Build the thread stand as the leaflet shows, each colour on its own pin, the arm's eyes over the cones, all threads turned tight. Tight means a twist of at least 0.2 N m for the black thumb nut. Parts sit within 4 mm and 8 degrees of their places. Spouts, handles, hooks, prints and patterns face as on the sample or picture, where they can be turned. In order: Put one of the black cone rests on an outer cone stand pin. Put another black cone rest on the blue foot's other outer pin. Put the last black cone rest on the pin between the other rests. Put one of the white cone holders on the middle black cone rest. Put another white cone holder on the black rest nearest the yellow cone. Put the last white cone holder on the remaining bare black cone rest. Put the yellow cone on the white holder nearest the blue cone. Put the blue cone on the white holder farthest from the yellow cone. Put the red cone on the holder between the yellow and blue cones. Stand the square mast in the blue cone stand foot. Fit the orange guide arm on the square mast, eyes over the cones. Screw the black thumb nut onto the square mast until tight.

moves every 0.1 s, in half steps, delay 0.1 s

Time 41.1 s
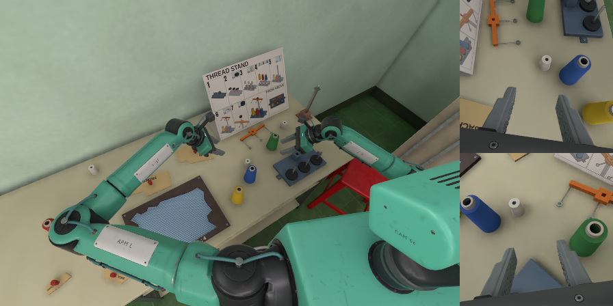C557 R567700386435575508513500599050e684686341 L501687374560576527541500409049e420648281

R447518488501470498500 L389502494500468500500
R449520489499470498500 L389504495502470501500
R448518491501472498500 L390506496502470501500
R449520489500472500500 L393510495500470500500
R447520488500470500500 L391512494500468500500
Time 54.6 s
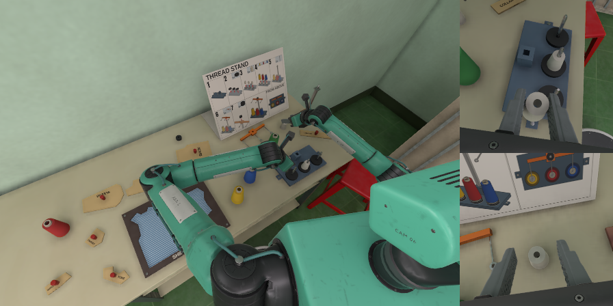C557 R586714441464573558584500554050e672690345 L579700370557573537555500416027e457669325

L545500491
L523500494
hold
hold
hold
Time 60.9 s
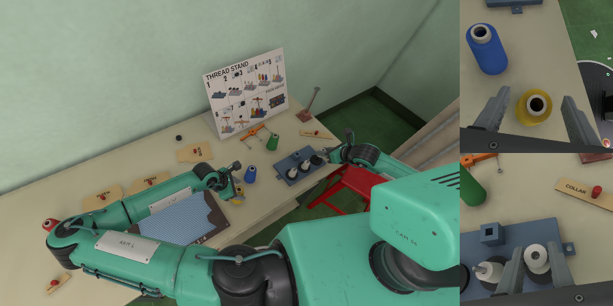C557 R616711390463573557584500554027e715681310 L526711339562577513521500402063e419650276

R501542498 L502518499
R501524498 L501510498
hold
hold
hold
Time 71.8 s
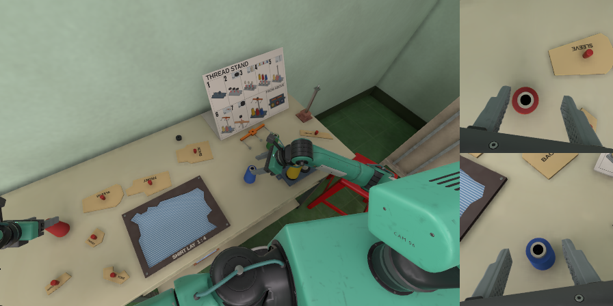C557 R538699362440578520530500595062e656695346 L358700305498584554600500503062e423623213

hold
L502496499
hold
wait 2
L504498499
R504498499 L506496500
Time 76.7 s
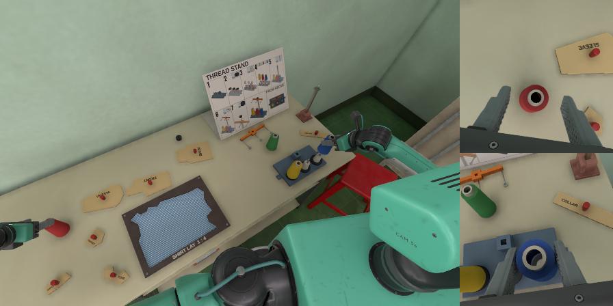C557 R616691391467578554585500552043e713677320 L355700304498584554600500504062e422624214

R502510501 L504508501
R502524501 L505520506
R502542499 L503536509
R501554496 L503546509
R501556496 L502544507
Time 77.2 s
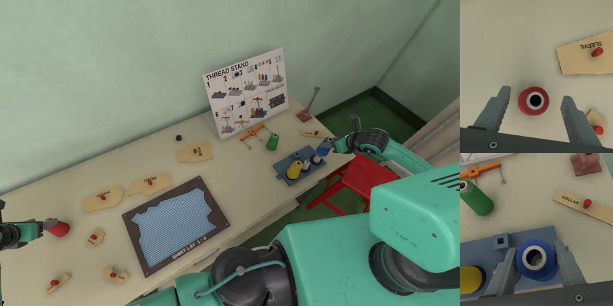C557 R616696391467578554585500552043e713678318 L356705306498584554600500504062e421625216

R503552497 L501538504
R503538497 L502528501
R503526497 L502518501
R502512499 L502508499
hold
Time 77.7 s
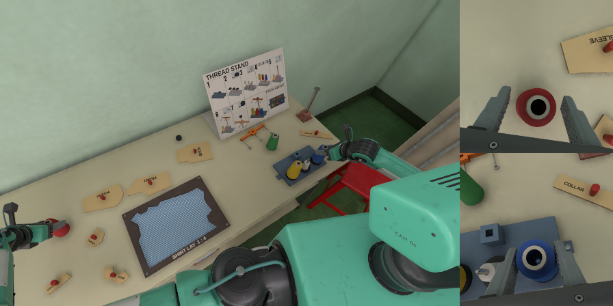C557 R616709391467578554585500552043e713682314 L356716307498584554600500504062e420627221

hold
hold
R502498499500500500512 L502496499501500502474
hold
L501496498500500500500
hold
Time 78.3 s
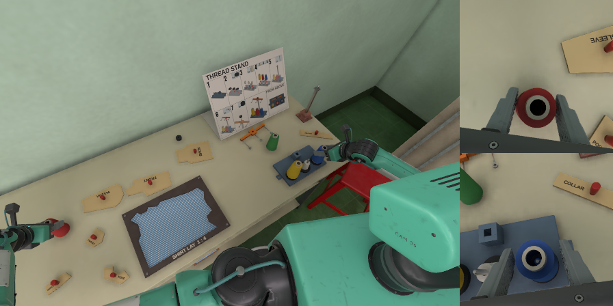C557 R616709391467578554585500552055e712682314 L356716307497584555600501504043e420627221

R502492499 L502486499
R502480499 L504468499500500500492
R502466499 L519446506
R502452499 L547430516500502500500e516484461
R503444509 L571424528500504500500e516484461
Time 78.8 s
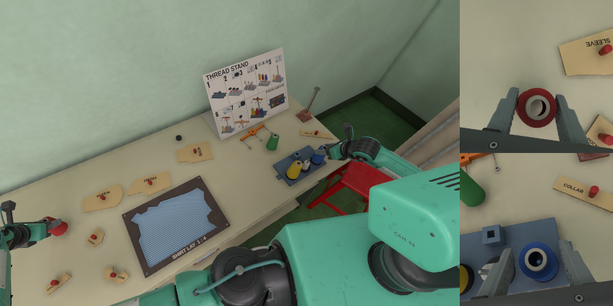C557 R616704391467578554585500552055e713680316 L359708308498584554600500504043e422624216

R505444526501500502500 L587430537502504501500
R506450548503500503500 L596438542500506500500
R509458567507498504500e488486532 L600444543500508500500
R510466578507498504500 L602446543501510498500
R510472583507500504500 L602446543501510498500e504492493
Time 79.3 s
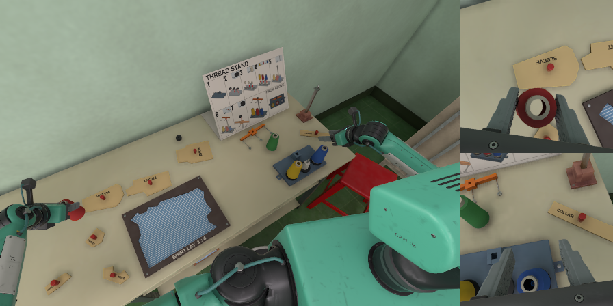C557 R617692401465576555585500553055e711678322 L380693317499584554600501500043e425619209

R510476585509500505500 L600446541500510500500e501498496
R511482587509500505500 L602446541502510501500
R511486587509500505500 L602446541502510499500
R511488587507500504500 L602446541501512498500
R511488589507500504500 L602446543500512500500
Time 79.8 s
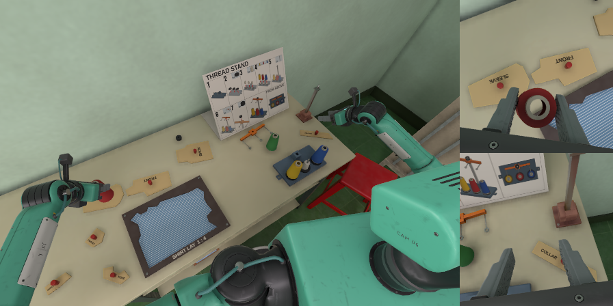C557 R619686425462570560585500553055e704677331 L408679329505584554600501490043e425617209

R511490589509500505500 L604450542500510500500e484516533
R511494581509500505500 L605454540501510498500
R508494569 L607454541501510498500
R507494554504500501500 L607458539500510500500
R507498540 L609464539502510501500
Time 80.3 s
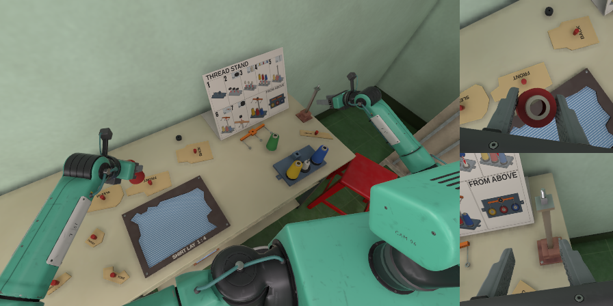C557 R621684448459565564584501554055e695677340 L437666341510584553598500480043e421620218

R504498522 L612468538502510499500
L614470537501510498500
R502498499 L613476534500510500500
L615480535500510500500
L617486533500510500500
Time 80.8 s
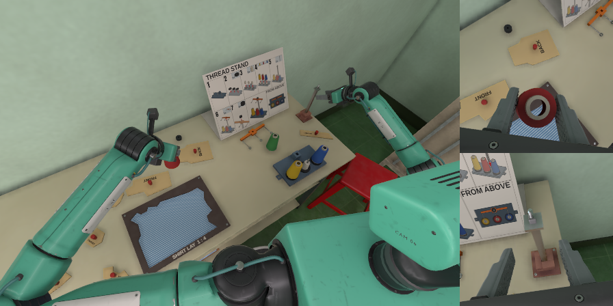C557 R622684454459565564584500554055e692676343 L467658351515584552596500471043e415628241

L617490534500510500500e504528633
L616494531502510501500
R503498497 L617498527502510501500
L620506526501512498500
L618508525501512498500e547518629
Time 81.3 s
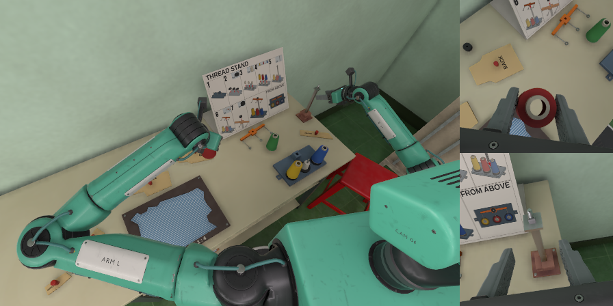C557 R622684454459565564584500554055e692676343 L502657360520584550592501462043e420637283

L616512525500510500500e552518624
L616518523500510500500e562518619
L617522521500510500500
L614526518502510501500
L614530516502510499500
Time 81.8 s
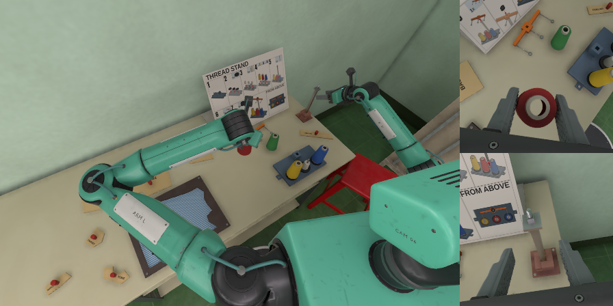C557 R622684454459565564584500554055e692676343 L531661367525584548589501454043e433641310

L612530517501510498500
L612532515500510500500e587522577
L610534515500510500500e590518569
L612532517501510498500e590518561
L610532517501510498500
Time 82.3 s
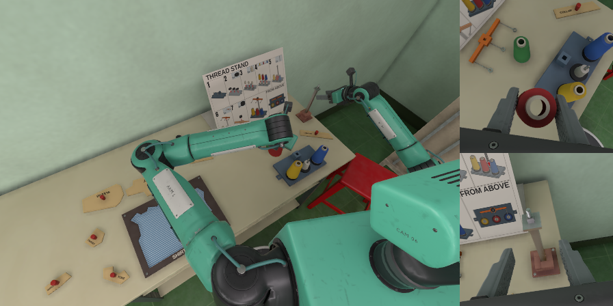C557 R622684454459565564584500554055e692676343 L566671372530584545583501445043e462648336

L610532517500510500500
L610534517500508500500
L604538517502506499500
L594544514502504499500
L572544511
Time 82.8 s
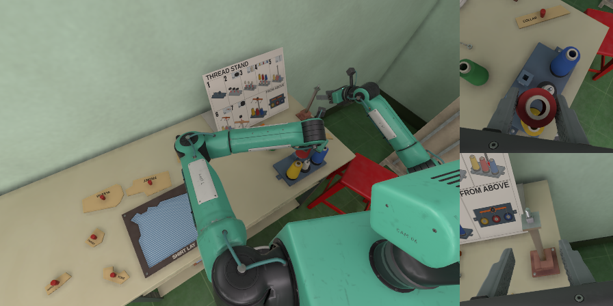C557 R622684454459565564584500554055e692676343 L593680377533584543579501439043e484653345

L542540506500502500500
L518530503
hold
hold
L497496497
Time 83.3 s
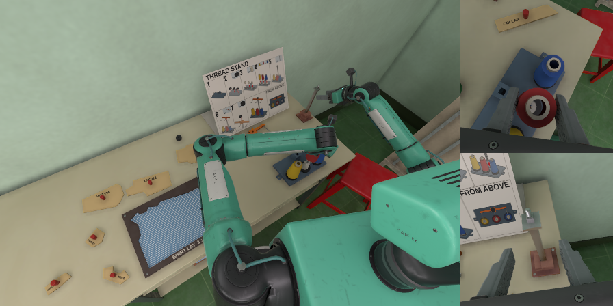C557 R622684454459565564584500554055e692676343 L605690379533584543578501438043e494658347

hold
hold
hold
R495496496 L495498496
L493498496
hold
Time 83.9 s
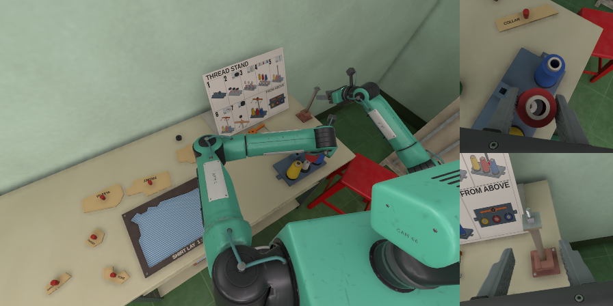C557 R622684454459565564584500554055e692676343 L605690379533584543578501438043e494658347

hold
hold
R494506505 L498510499
R490516514 L498524499
R482528526 L498540499
R477534533502500501500 L499552498
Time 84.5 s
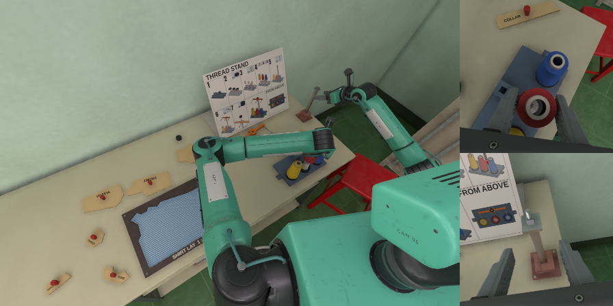C557 R621687456459565564584500554055e690677344 L604694379533584543578501438043e494659346

R478532531 L497556497
R482526524 L497552495
R485520516 L497540495e498516493
R490514512 L499526496
R494504505 L499510498
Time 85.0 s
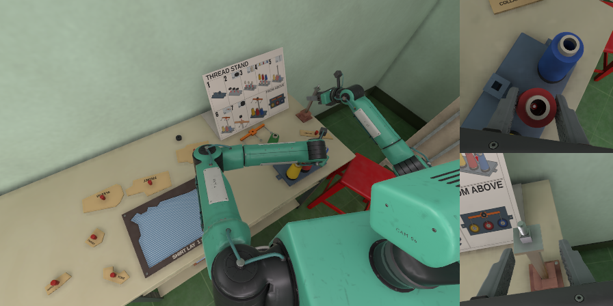C557 R616695465459564565584500554055e682679348 L604708379533584543578501438043e493667343

hold
hold
hold
R497498497500500500460 L499496498500500500511
R497498497500500500460
R499498498500500500460
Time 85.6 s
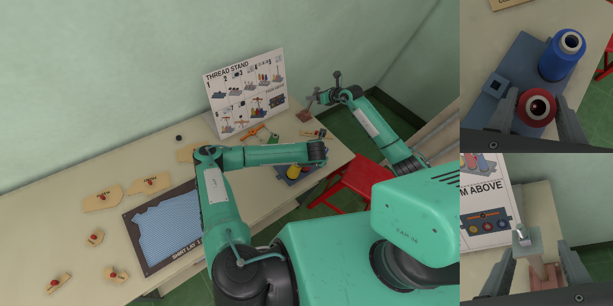C557 R615695465459564565584500554030e681679348 L605709379533584543578501438043e493667343

hold
hold
R499496498
R499494498 L498496499
R499484498 L498484499
